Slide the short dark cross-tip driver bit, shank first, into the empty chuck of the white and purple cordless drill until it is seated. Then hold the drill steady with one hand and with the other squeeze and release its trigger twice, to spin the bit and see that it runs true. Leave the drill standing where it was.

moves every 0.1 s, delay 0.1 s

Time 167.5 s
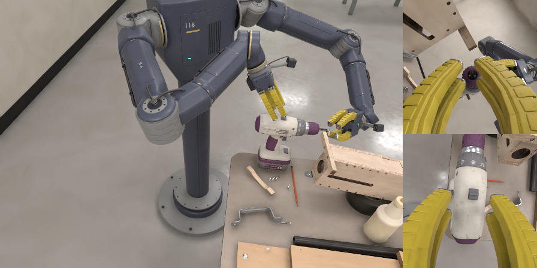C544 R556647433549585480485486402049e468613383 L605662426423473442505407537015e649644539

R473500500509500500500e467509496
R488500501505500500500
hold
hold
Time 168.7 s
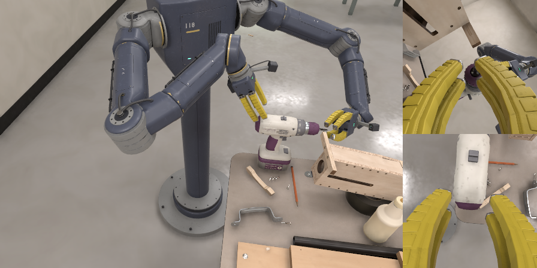C544 R544646432549587493485500401050e453617380 L603665427427476437504405532014e649644543

R504507500 L478520513513487500500
R507513498 L476519510513488500500
R510518498 L476516505512489500500
R511521498 L476512498509491500500
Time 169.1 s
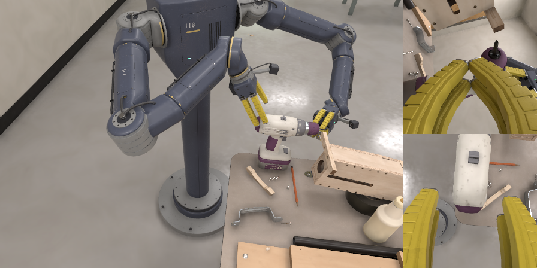C544 R545649432549587493485500401080e454620381 L593673432439487421501401515000e649644554

R512522498 L475507492507493500500
R512521497 L475504488506494499500
R512520498e507524506 L477503487505494499500
R508515499 L483502490504496500500
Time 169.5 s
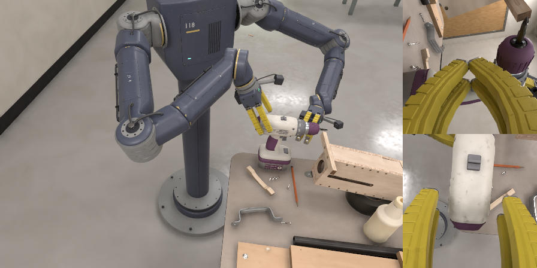C544 R550658431549587493485500401080e457628383 L583676429449497414500400504000e645652555

R505510499 L490501494502497500500
L496500497
R501501500
hold
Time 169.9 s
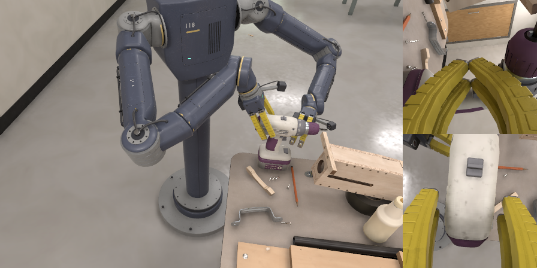C544 R553663431549587493485500401080e458634384 L578677426452500412500400500000e640662556

hold
R500500501500500500470 L499501500
L498502500
L497502501
L497501501
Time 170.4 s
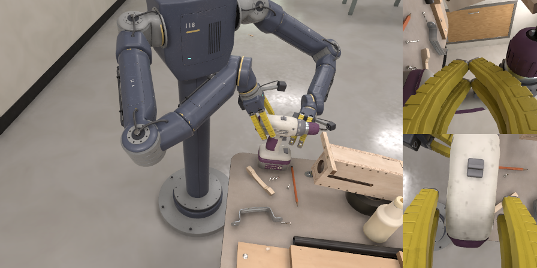C544 R553663431549587493485500401080e458634384 L578677426453500412500400500000e640663556

L497500501
L497500500
L497500500
L497500500
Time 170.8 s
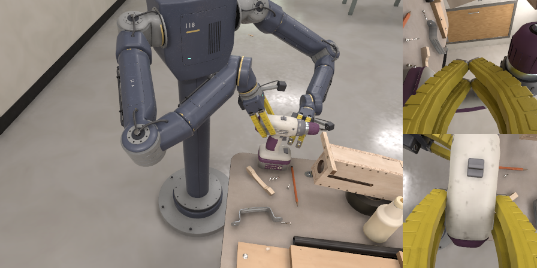C544 R553662431549587493485500401055e458633384 L577678426453500412500400500000e639664556

L495500501
R501501499500500500494 L493500502
L492500502
L492500502
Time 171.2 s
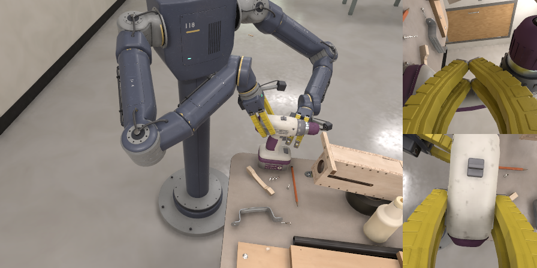C544 R553662431549587493485500401054e458633384 L575678426453500412500400500000e637666556

L494500501
L496500501
L497500501
hold
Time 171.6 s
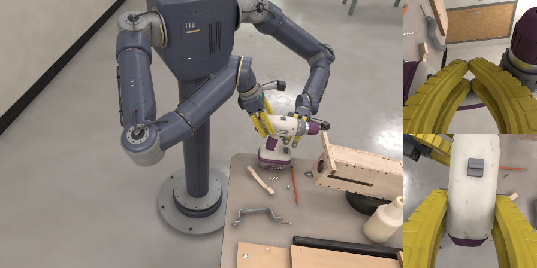C544 R553662431549587493485500401054e458633384 L573678426453500412500400500000e636669557

hold
hold
hold
hold
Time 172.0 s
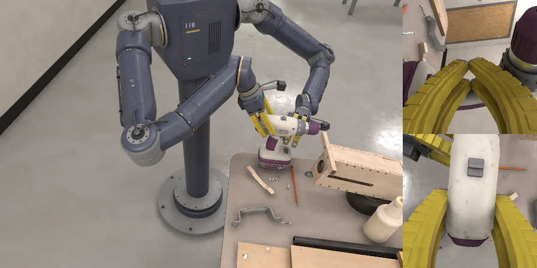C544 R553662431549587493485500401054e458633384 L573678426453500412500400500000e636669557

hold
hold
hold
hold
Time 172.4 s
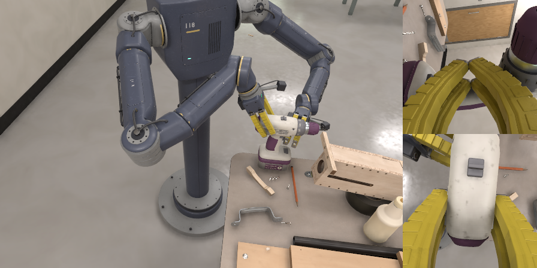C544 R553662431549587493485500401054e458633384 L573678426453500412500400500000e636669557

L502500500
L506500499
L508500499
L507500499
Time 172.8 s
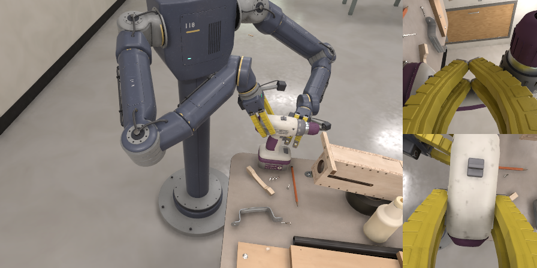C544 R553662431549587493485500401054e458633384 L574678426453500412500400500000e637667557

L505500499
L502500500
L496500501
L492500501
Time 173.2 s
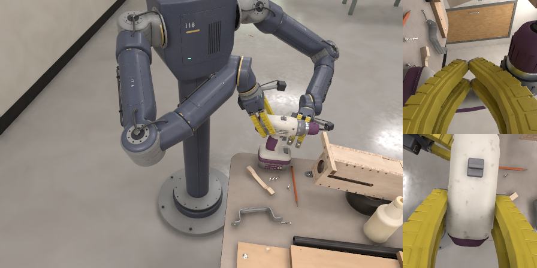C544 R553662431549587493485500401054e458633384 L576678426453500412500400500000e639664556

L491500501
L491500501
L493500501
hold
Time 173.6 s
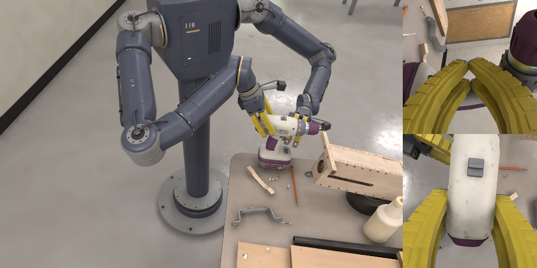C544 R553662431550587493485500401054e458634384 L574677426453500412500400500000e636668557

hold
hold
hold
L498500500
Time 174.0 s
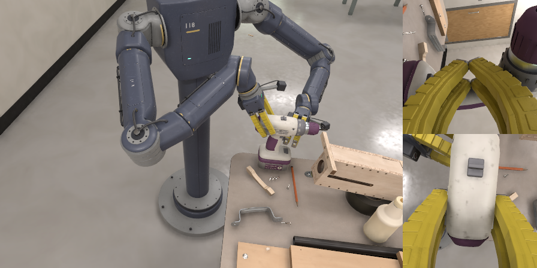C544 R553662431550587493485500401054e458633384 L573678426453500412500400500000e636669557

L502500500
L506500499
L508500498
L508500498
